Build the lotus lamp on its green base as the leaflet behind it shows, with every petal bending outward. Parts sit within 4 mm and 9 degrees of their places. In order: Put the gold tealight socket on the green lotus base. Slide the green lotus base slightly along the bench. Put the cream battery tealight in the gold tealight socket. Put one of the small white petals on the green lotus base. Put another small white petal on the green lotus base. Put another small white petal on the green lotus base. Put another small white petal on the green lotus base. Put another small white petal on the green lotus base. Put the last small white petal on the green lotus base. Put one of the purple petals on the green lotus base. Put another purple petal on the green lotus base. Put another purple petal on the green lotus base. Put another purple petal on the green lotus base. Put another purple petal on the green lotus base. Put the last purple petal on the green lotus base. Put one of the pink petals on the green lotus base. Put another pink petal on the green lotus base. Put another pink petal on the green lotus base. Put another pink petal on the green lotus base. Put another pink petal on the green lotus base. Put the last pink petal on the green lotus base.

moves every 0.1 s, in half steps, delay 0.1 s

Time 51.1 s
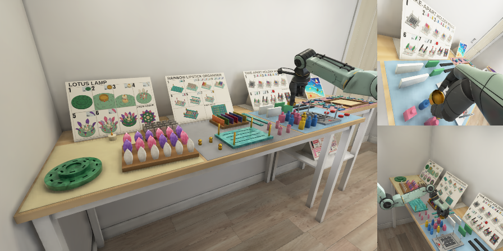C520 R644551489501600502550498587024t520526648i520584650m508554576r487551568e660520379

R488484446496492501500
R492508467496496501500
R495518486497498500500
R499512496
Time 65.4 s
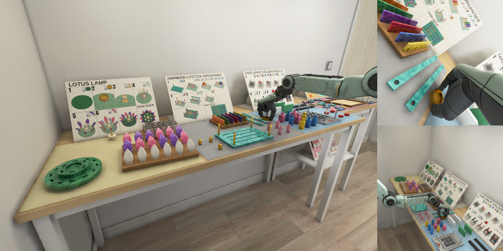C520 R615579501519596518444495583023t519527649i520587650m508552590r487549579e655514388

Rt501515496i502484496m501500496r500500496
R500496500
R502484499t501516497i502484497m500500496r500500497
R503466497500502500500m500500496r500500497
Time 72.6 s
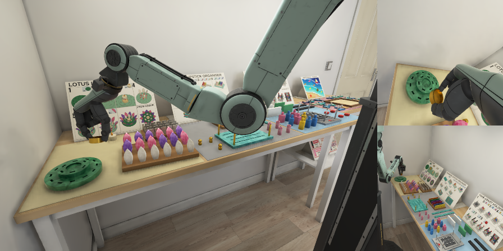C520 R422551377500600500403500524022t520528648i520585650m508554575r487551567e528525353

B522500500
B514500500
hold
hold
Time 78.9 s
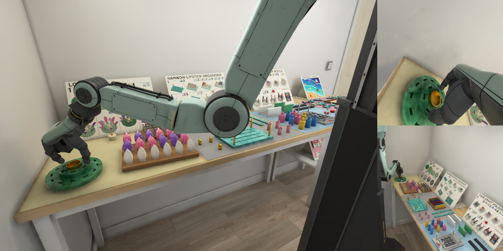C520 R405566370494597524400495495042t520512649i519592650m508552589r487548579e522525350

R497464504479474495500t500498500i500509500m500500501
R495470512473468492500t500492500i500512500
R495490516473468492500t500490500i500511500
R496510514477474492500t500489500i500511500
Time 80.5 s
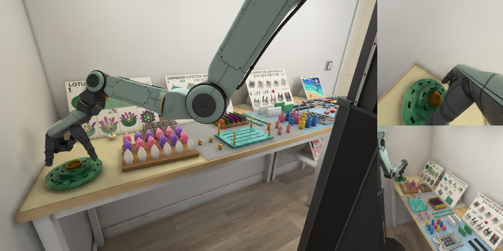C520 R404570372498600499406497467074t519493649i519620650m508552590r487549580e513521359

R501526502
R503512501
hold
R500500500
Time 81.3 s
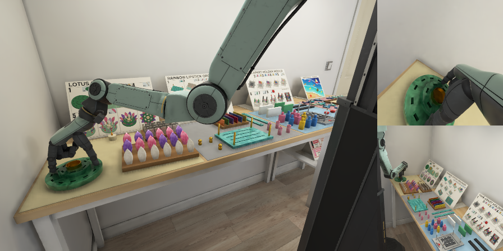C520 R404575372498600499406497467070t519496649i519616650m508552590r487549580e514521359

Rt500504500i500496500
Rt500504500i500496500
Rt500504500i500496500
Rt500504500i500496500
Rt500504500i500496500
Rt500505500i500501500
Rt500505500
hold
Rt500502500i500501500
Rt500507501i500494501m500500499r500500499
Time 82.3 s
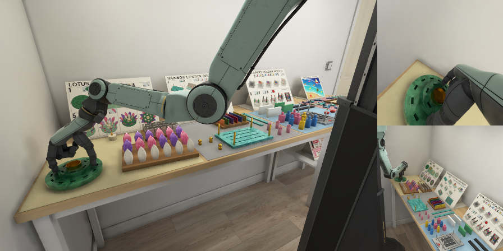C520 R404574372498600499406498467061t519502648i519612650m508552590r487549580e514521359

Rt501515501i501486501m500500496r500500497
Rt501523500i501479500r500500496
R503502501m500500496
R512502505t501522500m500500496r500500497
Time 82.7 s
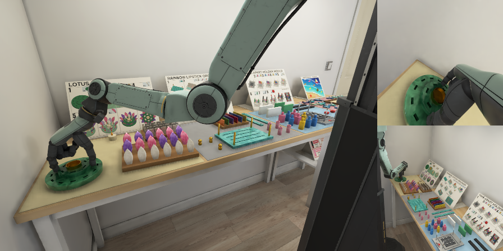C520 R404574372498600499406498467057t519504649i519609650m508552586r487549576e514521359

R525502512i502480500m500500496r500500497
R537502518t501519500m500500496r500500497
R546502523t500518500m500500496r500501497
R547502524i501477500m500500496r500501497
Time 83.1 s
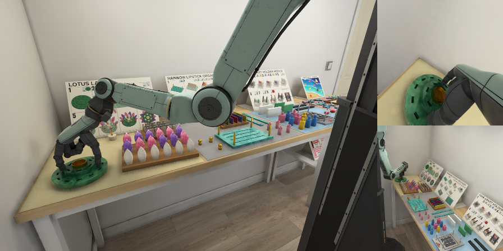C520 R411574375498600499406498467057t520506649i520610650m508552581r487549572e519523359

R543502520
R532502517m500501497r500501497
R522502511
hold
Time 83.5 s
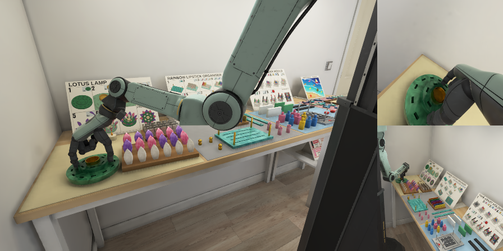C520 R418574379498600499406498467057t520506649i519610650m508553577r487550569e524525359

R505502502m500501499r500502498
Ri502479500
hold
R500500500500500500500
hold
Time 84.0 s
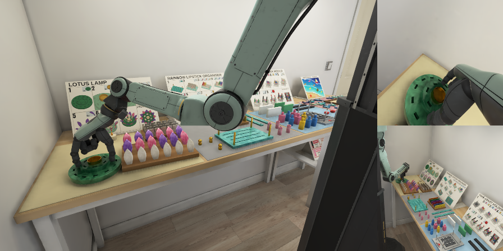C520 R419574379499600499406499467058t520505649i520610650m508554576r487552567e524525359

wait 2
Rt500515500i501484501
Rt500505500i500495500
Rt500499500i500501500
hold
Rt500499500
Rt500499500i500501500
Rt500497500i500502500
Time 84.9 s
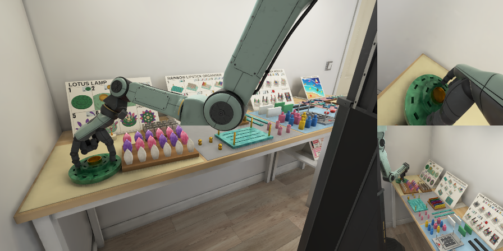C520 R419574379498600499406498467062t520502649i520613650m508554576r487552567e525525359

Rt500493500i500505500m500499504r500498504
Ri500504500m500499507r500498506
Ri500502500m500500507r500499506
R500498500m500500507r500499507
R497486499m500500506r500499506
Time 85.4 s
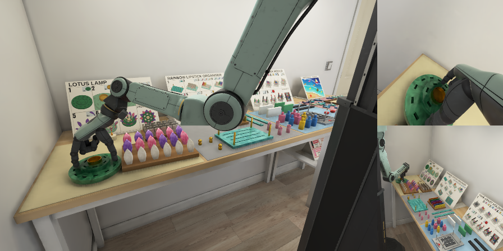C520 R419574379498600499406498467070t520496649i520617650m508553584r487550574e525525359

R494474501501500502500m500499505r500498505
R492468511501502502500m500499503r500499503
R489468526500504500500i500497500m500500502
R485470556498508501500t500504500i500494500
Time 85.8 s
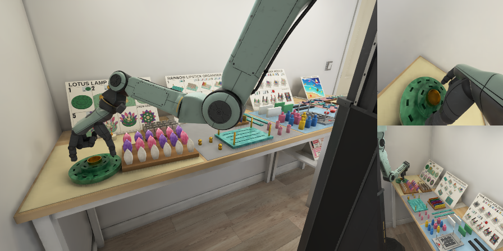C520 R417568382497600500405497468069t520496649i520616650m508552589r487548579e522524360

R482476585498512501500t500507500i500491500
R482484605500514500500t500510500i500490500
R482488614500516500500t500510499i500489500
R482492614501518502500t500510499i500489500
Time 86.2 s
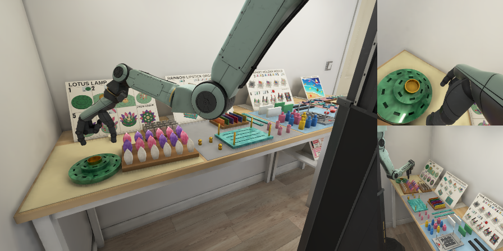C520 R413564404497600499402497479053t520506649i520604650m508553590r487548579e515519371

R482494614501518502500t499510500i499489500
R482498614501516502500t499510500i499495500
R482502610502516504500t500504500i500495500
R486510592502514504500t500503500
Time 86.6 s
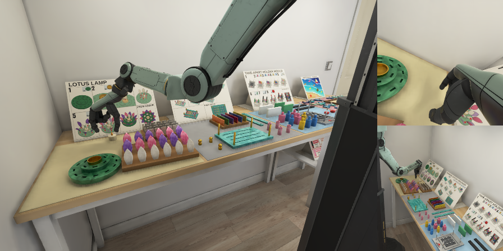C520 R409563429496600499400495491037t519517649i519594650m508553590r487548579e508510384

R490516569503510501500t500503500
R493522542503506501500t500499500i500499500
R497524520t500505500i500494500m500500499r500500499
R500516504503502501500t500501500i500499500m499500500r500500501
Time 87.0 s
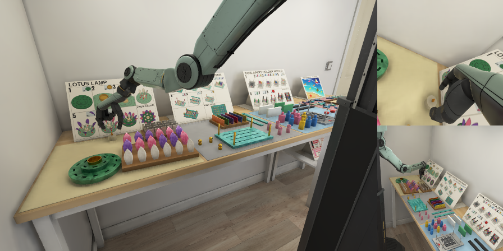C520 R408568440495600499400495496035t519518649i519591650m508553589r487548579e505504391

Rt500503500i500498500r500500501
R499500498i500502500m500500501r500500501
hold
R499502498
R499512498i500501500
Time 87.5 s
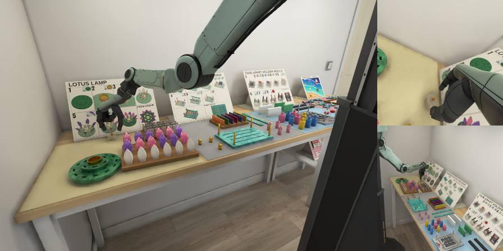C520 R408569440495600500400495497032t519521649i520590650m508553590r487548580e505504390

R500522500
R498526501
R498528501
R497526499
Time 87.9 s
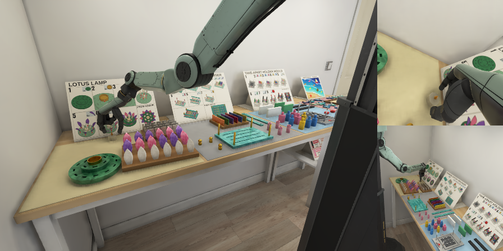C520 R407574440495600500400495497032t519521649i520591650m508553590r487548580e504503391

R497522499t500502500i500498500
Rt500505500i500495500
hold
R502500499t500504500i500495500
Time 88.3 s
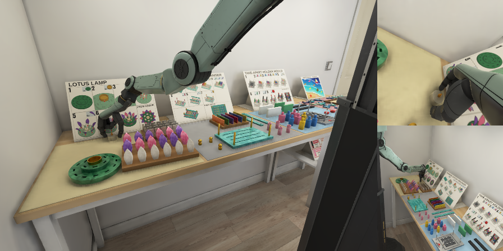C520 R407577440495600500400495497028t519524649i520588650m508553590r487548580e503502391

Rt500504500i500495500
R500500500i500495500
Rt500504500i500495500
Rt500504500i500495500
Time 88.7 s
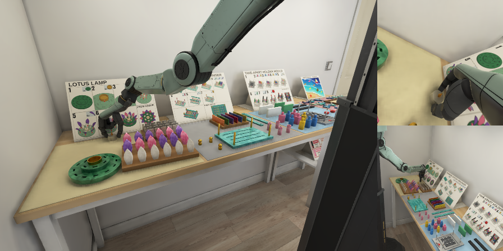C520 R407577440495600500400495497021t519528649i520583650m508553590r487548580e503502391

Rt500501500i500498500
Rt500503499i500496499m500500499r500500499
Rt500508498i501492498m500499496r500500496
Rt501511497i502489497
R500498500t501511498m500500496r500500496
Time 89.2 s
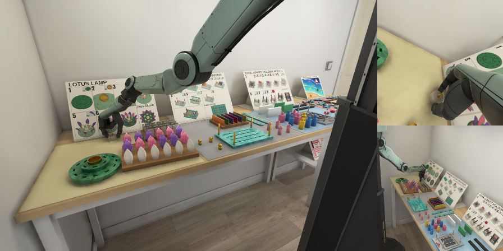C520 R407577440495600500400495497017t519530648i520580650m508552587r487549577e503502391

R500486500t501512498i502489498m500500496r500500497
R502472495m500500496r500500497
R505462477i501488497m500500496r500500497
R508458457m500500496r500501497
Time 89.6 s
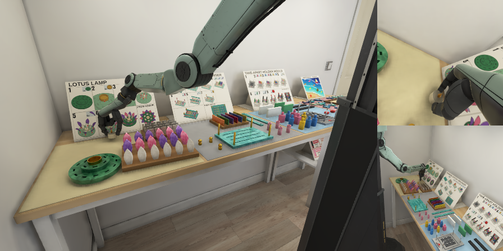C520 R407572438495600500400495497017t519530649i521580650m508552582r487549573e506505389

R511464437m500500496r500501497
R514472422t501513497m500500496r500501497
R517478409m500501497r500501497
R519478401
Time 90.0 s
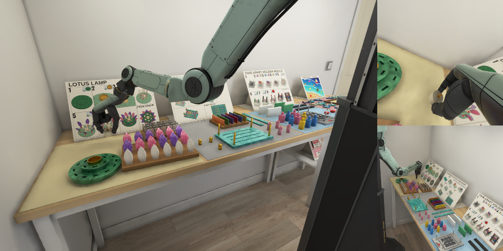C520 R410565422494600501400494497017t519530649i520580650m508553577r487550569e513516377

R520480394
R521484388m500501499r500502499
R521488388
R520492391
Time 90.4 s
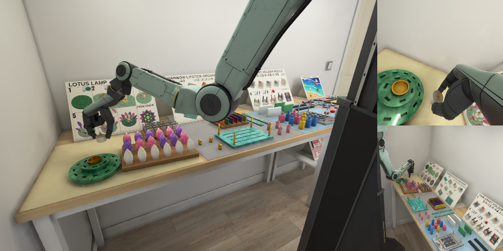C520 R415561397494600501400494497018t519530649i520580650m508554576r487552568e522524363

R518498404
R514506424
R508514448
R504520470
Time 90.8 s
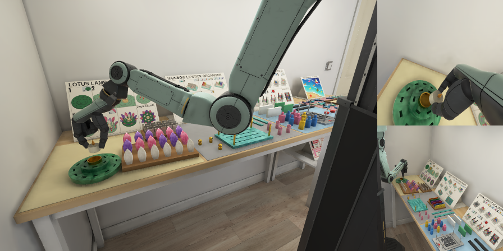C520 R418562380495600501400495497018t519530649i520580650m508554576r487552568e529527355

R502520487
hold
R500502500498500501500
hold
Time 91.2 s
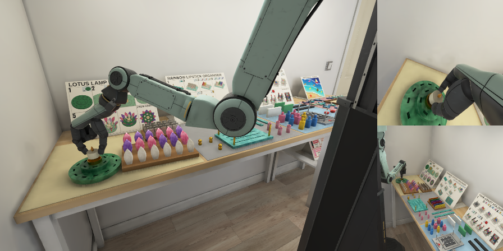C520 R418564378495600500400495497018t519530649i520580650m508554576r487552568e530528355

hold
hold
R498504501499500498500
R498506501498500496500
R498508501
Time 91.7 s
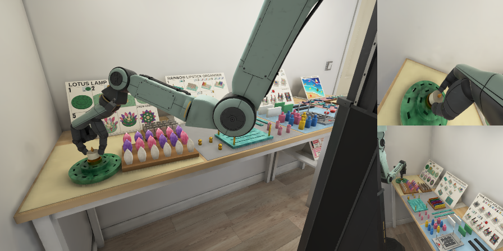C520 R418565378496600499400496497018t519530649i520580650m508554576r487552568e529527355

R500508500501500497500
R500508500
R499510498
R500510500
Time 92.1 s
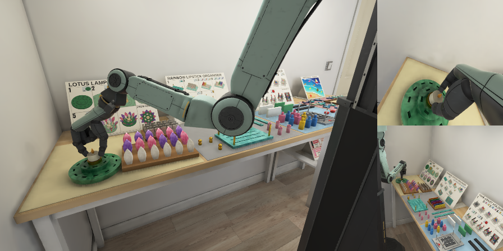C520 R418567378497600499400497497018t519530649i520580650m508554576r487552568e529527355

R500510500
R500510500
R502508499
hold
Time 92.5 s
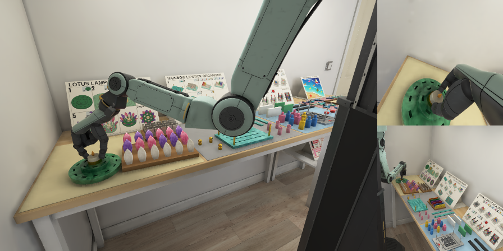C520 R418569378497600499400497497018t519530649i520580650m508554576r487552568e529527355

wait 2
Rt501509498i501491498
Rt500503499i500497499
Rt500499500i500501500
hold
Rt500499500i500501500
hold
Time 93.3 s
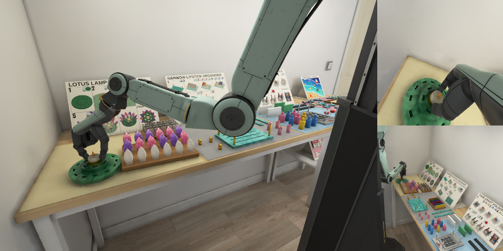C520 R418569378497600499400497497021t519528649i520582650m508554576r487552568e529527355

Rt500497500i499503500
Rt500494500i499506500m500499504r500498503
Rm500499507r500497507
Rt500497500i500504500m500500507r500497508
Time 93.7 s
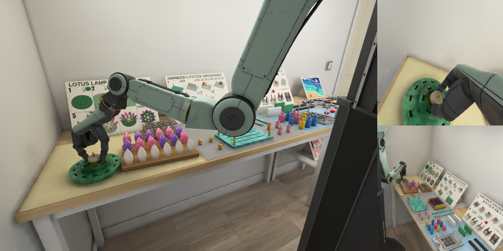C520 R418569378497600499400497497026t519524649i519586650m508553578r487551569e529527355

Rm500500507r500498508
Rt500501500m500500506
R500498500m500499506r500500503
R500486500m500500503r500500502
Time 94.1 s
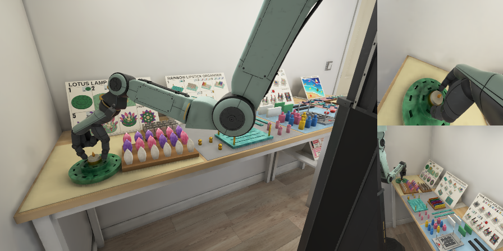C520 R418569378497600499400497497029t519523649i520589650m508553587r487548578e529527355

R501474502m500500502
R504466503499506498500
R508460502503514496500t500501500i500498500
R521460505506532490500t500505500i500495500
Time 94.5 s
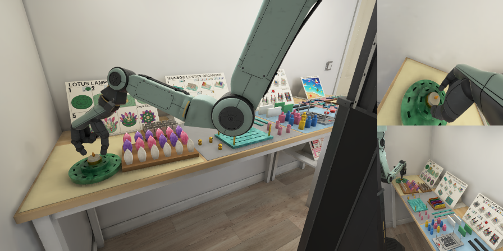C520 R419563379498600499400498500028t519524649i520589650m508553589r487548580e529527355

R534464509507552483500t500508500i500491500
R541472512506564478500t500511500i501489500
R544482515505570475500t500511500i501489500
R548494517501570472500t500509500i501494500
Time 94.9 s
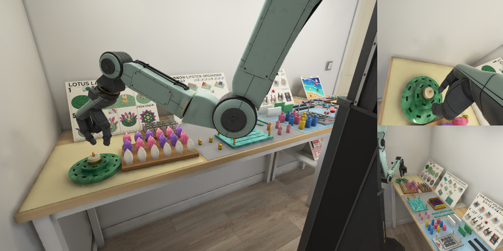C520 R427556381511599502409509541014t519533649i520579650m508553589r487548580e527527352

R551504518497568474500t500503500i500496500
R546514514497560477500t500499500i500499500
R540522510497546481500t501502499i501495499m499500499r500500499
R527528504498528488500t500501500i500499500m499500500r499500500
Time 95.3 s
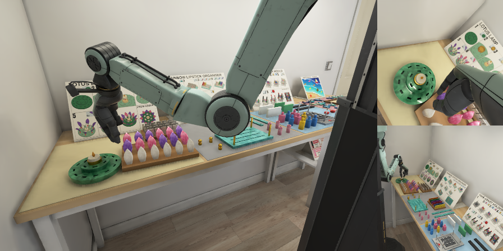C520 R438557384526596490441524577007t519538649i521574650m508553589r487548580e523526352

R514526501499512494500t500502500i500497500r499500500
R506516499t501505499i501494499m500500498r500500498
Rt500501500i500501500m500500501r501500500
Rt500499500m500500501
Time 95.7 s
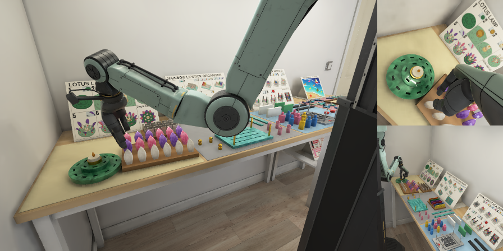C520 R442562384529595486449527582000t520541648i522568650m508553588r486548579e524526352

hold
hold
R500502500
Re504488500
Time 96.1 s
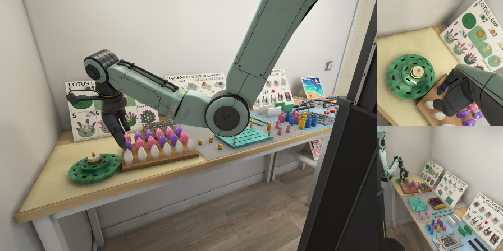C520 R442562384529595487449527582004t520539648i521572650m508553590r487548579e524526352

Re508476498
Re508470498
Re510470497
Re508470498
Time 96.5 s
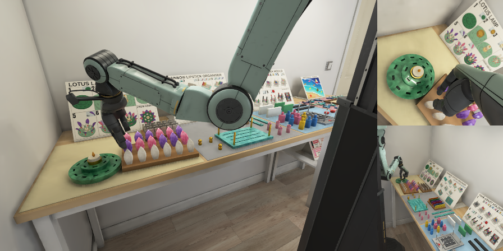C520 R442562384529595487449527582004t520539648i521573650m508553590r487548579e525520351

Re508472498
R500498500e506476499
Re504484500
hold
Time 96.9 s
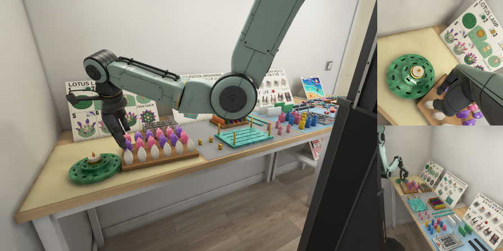C520 R442562384529595487449527582004t520539648i521573650m508553590r487548579e526514351

hold
hold
hold
R503496501499510498500
R506494503497520495500
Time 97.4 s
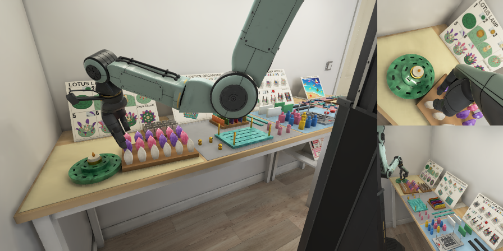C520 R442562384529595485452527583004t520539648i521573650m508553590r487548579e526514351

R508496507493532492500
R509502509493542490500
R509508504493536490500
R507508501494522494500
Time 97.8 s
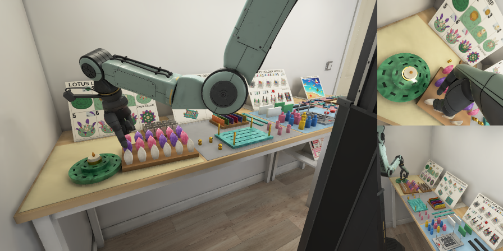C520 R444562385529592473477534591004t520539648i521573650m508553590r487548579e521512353

R506506499498510496500
hold
hold
hold
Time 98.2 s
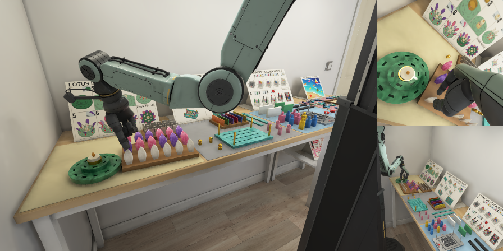C520 R445563384529591470482536592004t520539648i521573650m508553590r487548579e520512354

R503512496
R505524493
R506526490
R506524490t500501500i500499500
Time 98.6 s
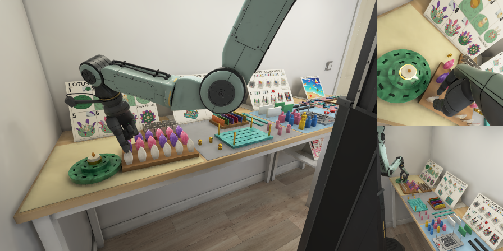C520 R445567383529591470482536592004t520539648i521573650m508553590r487548579e521512353

R504514495t500504500i501495500
R502504499501498502500
Ri500495500
R500500500500500500500t500503500i500495500
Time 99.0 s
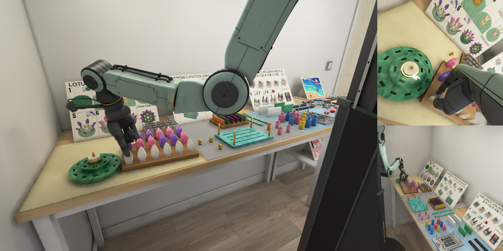C520 R446569382529591471481535592000t520543648i522568650m508553590r487548579e523513352

Rt499503500i500495500
Ri501495500
Rt500499500i500498499
Rt501504499i501495498m500500498r500500499
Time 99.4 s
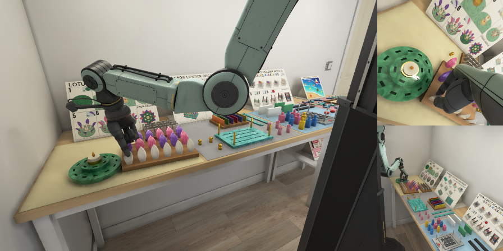C520 R446569382529591471481535592000t519544649i522564651m508553590r487548579e522513352

Rt501508498i501492497m500499496r500500497
R502498499t501511497i501491497r500500496
R502486499m500500496
R498470501i502490497m501500496r500500497
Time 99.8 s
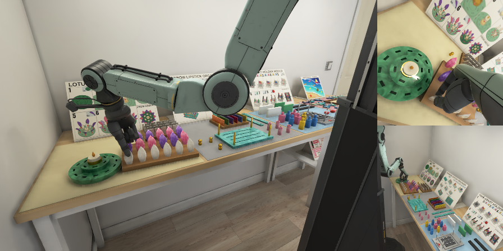C520 R446567382529591471481535592000t519545648i522563650m508552586r487548576e523513352

R492458502t502510497m501500496r500500497
R481452503m500500496r500500497
R452452508498496496500m500500496r500500497
R421458513500494496500m500500496r500501497
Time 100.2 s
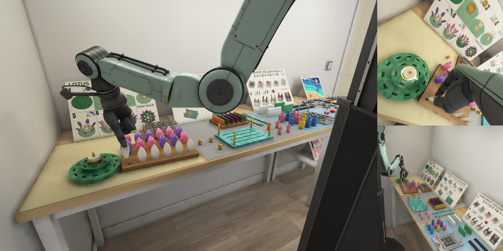C520 R441557383530591471480536591000t520545648i523563650m508552580r487548572e516510354

R401472519501492497500
R395486521501490502500m500501497r500501497
R408502516503490505500
R429518511503492505500r499501498
